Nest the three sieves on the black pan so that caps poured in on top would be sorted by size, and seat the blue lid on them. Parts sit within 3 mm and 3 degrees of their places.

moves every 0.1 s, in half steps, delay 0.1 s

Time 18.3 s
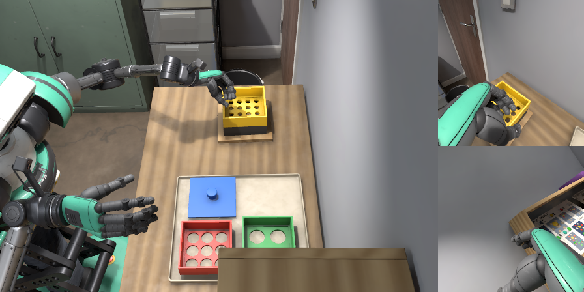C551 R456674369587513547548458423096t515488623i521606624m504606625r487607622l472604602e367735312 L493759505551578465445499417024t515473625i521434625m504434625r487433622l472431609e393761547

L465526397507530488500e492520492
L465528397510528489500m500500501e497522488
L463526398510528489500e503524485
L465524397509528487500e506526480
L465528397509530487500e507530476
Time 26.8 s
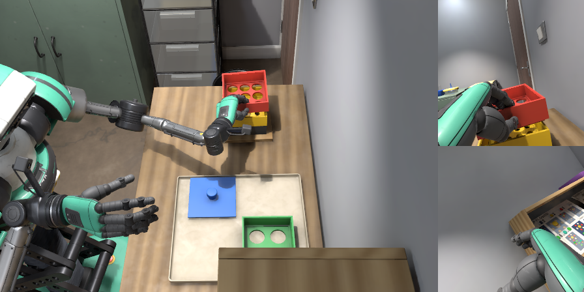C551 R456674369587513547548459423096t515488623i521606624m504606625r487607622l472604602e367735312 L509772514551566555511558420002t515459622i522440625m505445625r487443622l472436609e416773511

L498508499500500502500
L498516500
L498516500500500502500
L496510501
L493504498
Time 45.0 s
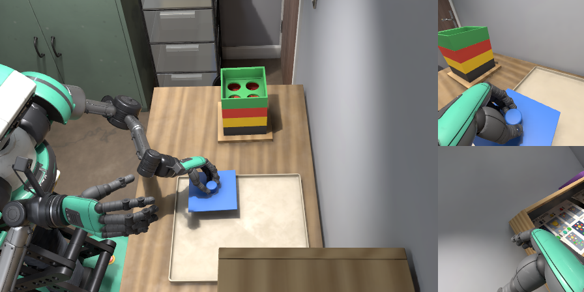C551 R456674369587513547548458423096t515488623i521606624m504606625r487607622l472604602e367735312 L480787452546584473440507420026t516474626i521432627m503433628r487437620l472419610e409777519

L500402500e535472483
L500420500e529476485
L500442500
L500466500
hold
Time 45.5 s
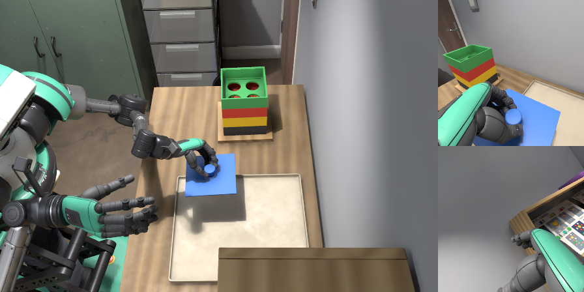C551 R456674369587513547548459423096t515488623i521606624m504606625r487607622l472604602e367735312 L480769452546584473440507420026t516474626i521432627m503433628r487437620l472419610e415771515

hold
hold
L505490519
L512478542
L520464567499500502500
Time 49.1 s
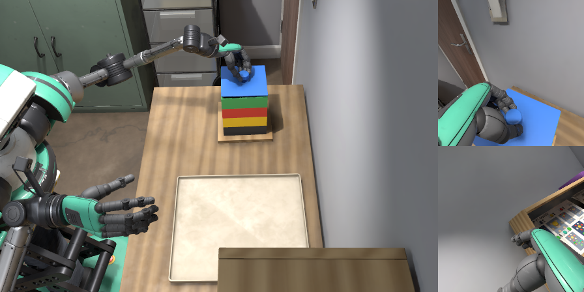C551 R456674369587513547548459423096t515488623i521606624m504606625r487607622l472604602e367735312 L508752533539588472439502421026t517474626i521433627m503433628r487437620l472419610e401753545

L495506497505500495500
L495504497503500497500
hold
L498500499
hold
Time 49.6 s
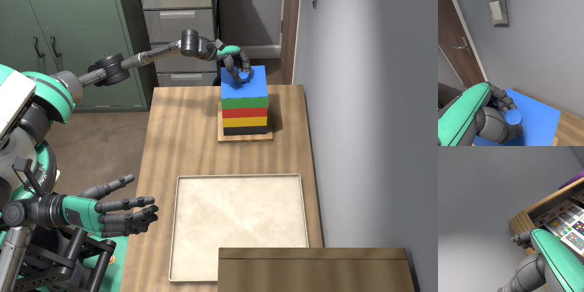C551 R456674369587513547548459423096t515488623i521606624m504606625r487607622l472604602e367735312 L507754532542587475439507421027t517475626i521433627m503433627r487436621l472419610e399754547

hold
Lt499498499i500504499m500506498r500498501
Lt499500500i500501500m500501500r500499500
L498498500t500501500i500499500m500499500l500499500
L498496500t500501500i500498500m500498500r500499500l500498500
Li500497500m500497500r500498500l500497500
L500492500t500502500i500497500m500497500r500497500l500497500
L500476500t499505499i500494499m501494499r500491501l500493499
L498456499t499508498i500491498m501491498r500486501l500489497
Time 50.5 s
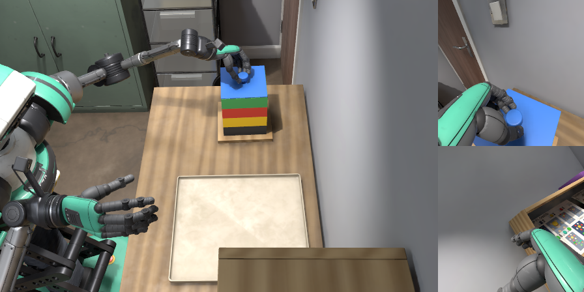C551 R456674369587513547548459423096t515488623i521606624m504606625r487607622l472604602e367735312 L507753532542587475439506421032t517477626i522430627m503430628r487434620l472416610e399754547

L485432495t499512498i500488499m501487498r500485501l500486495
L469418489t499511499i499490500m500489499r500485500l500488495
L447422484t499507500r500491500l500494497
L431438477i500498500m500498500r500496500l500498500e478476522
L434456481r500501500l500501501
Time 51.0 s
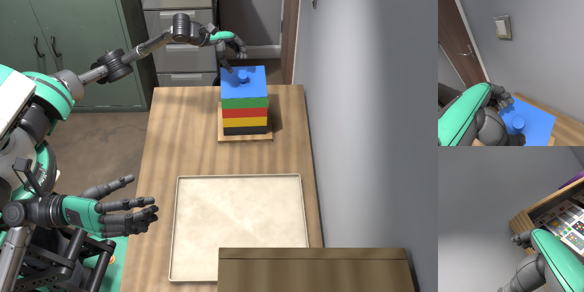C551 R456674369587513547548459423096t515488623i521606624m504606625r487607622l472604602e367735312 L501737531542587475439507421059t515490625i521416626m504416626r487414621l472400604e402749547

L447470486
L471486492l500503502
L491496496l500504502
Ll500504502
Ll500504502
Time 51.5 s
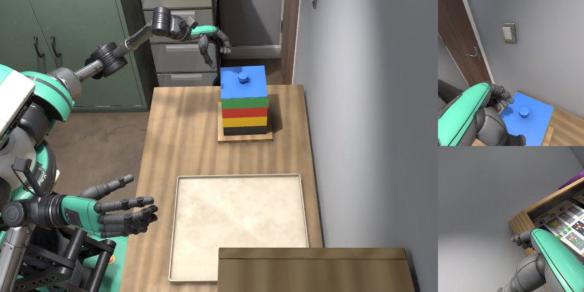C551 R456674369587513547548459423096t515488623i521606624m504606625r487607622l472604602e367735312 L490730528542587475439507421061t515491625i521416626m504415626r487415621l472403606e397746550

Ll500504502
Ll501504502
Ll501504501
Ll500503501
hold
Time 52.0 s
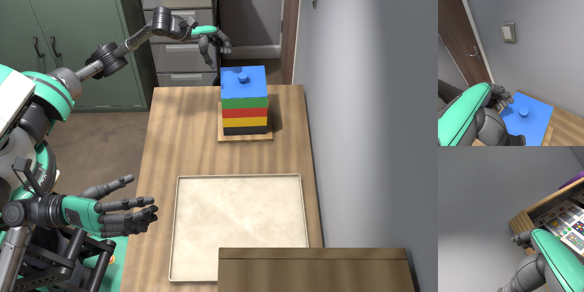C551 R456674369587513547548458423096t515488623i521606624m504606625r487607622l472604602e367735312 L490730527542587475439507421061t515491625i521416626m504415626r487415621l473410609e397746550

Ll499499500
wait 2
Ll499498499
hold
Ll500499499
Ll500499499
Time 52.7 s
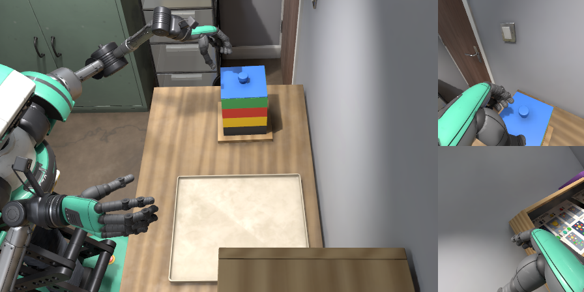C551 R456674369587513547548459423096t515488623i521606624m504606625r487607622l472604602e367735312 L490730527542587475439507421060t515491625i521416626m504415626r487415621l472413610e397746550

hold
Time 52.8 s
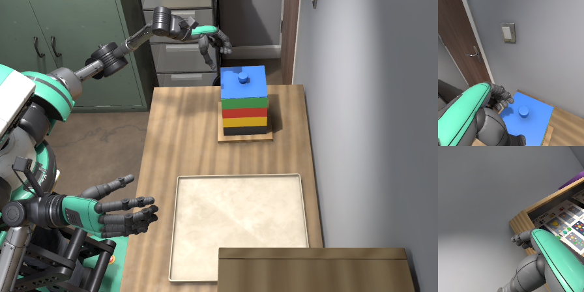C551 R456674369587513547548459423096t515488623i521606624m504606625r487607622l472604602e367735312 L490730527542587475439507421060t515491625i521416626m504415626r487415621l473414610e397746550

Ll500498499
Ll499497499
Ll499498499
Ll499497499
done
